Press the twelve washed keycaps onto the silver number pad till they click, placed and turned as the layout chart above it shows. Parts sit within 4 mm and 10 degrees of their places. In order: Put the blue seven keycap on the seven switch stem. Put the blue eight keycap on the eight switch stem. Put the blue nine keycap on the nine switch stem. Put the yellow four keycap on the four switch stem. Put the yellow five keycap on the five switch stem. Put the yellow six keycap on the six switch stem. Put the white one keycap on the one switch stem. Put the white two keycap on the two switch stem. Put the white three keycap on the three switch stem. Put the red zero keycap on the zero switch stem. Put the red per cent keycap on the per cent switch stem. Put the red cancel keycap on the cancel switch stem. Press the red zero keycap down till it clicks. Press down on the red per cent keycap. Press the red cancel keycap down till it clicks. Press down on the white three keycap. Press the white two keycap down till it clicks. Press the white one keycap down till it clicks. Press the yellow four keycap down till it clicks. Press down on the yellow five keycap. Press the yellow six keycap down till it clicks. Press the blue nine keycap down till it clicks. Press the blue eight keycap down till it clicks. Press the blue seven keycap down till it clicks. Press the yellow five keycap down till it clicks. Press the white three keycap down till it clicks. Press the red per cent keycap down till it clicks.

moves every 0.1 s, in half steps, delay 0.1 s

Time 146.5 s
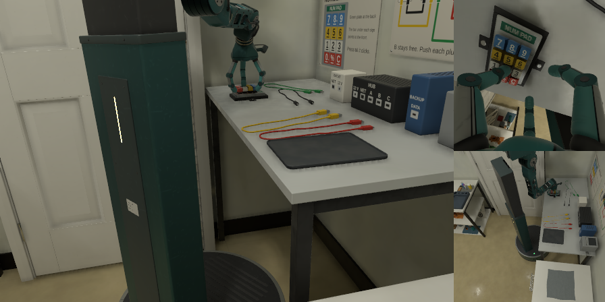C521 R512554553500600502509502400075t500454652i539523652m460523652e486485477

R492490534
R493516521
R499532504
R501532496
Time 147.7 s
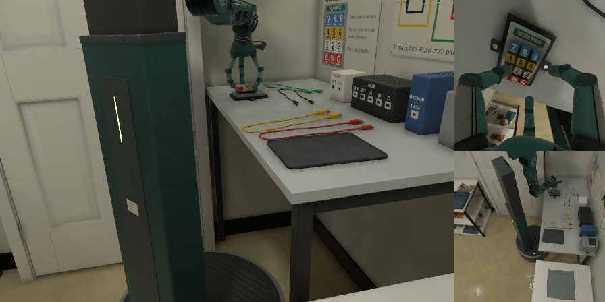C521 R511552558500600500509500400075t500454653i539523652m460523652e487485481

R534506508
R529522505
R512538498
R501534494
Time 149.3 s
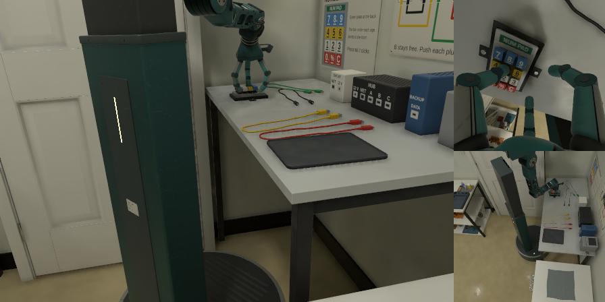C521 R516554555500600502509502400076t500453652i539523652m460523652e487485479

R507492470t500503500
R505518469t500500501
R503536481t500499500
R501534492
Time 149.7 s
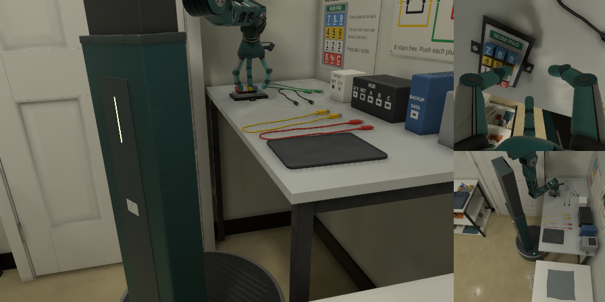C521 R517554550500600501509501400074t500455652i539523652m460523652e486485476

hold
R499504496t500499501
R502482502
R518478509t500501501
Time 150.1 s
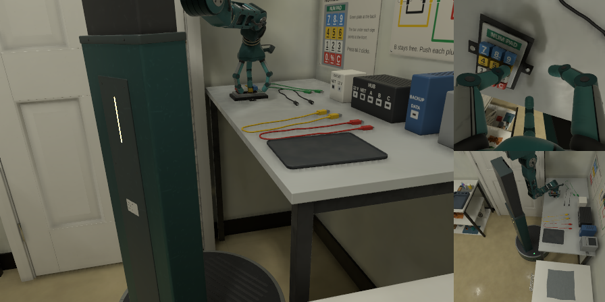C521 R517555550500600502509502400075t500453652i539523652m460523652e486485476

R532488511
R525518502
R511536496
R503534495
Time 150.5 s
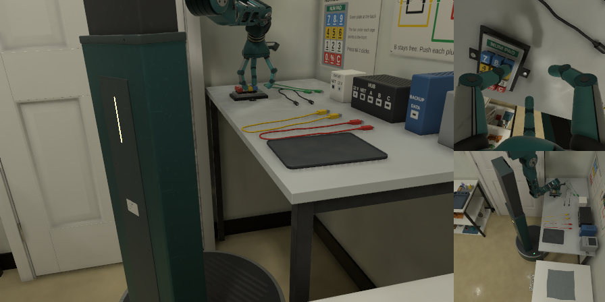C521 R522554551500600501509501400075t500454652i539523652m460523652e488485479

hold
R501504496
R498482502
R495480521t500501501
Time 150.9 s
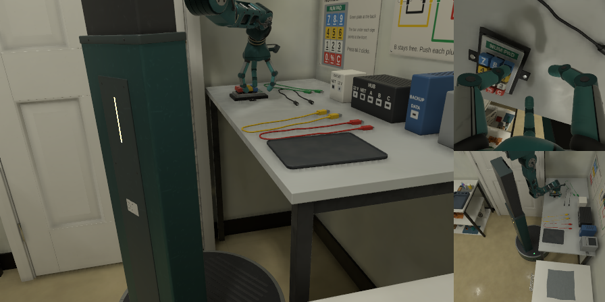C521 R522554551500600502510502400075t500453652i539523652m460523652e488485478

R492490534
R493516521
R497536505
R499534496t500500499
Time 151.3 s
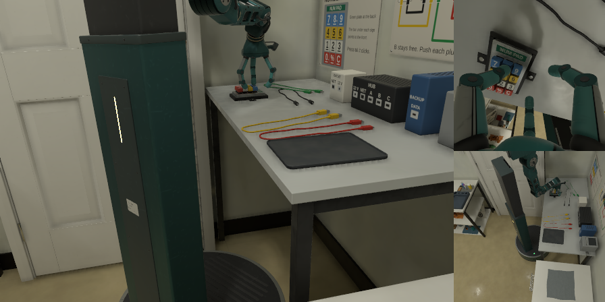C521 R521554556500600500509500400074t500455653i539523652m460523652e490484482

hold
R499504494t500498501
R498482502
R495480521t500500501
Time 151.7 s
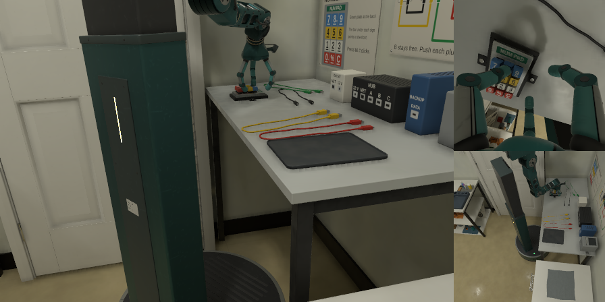C521 R521555555500600502509502400075t500453652i539523652m460523652e489485482

R493490534
R493516521
R497534505
R499534496
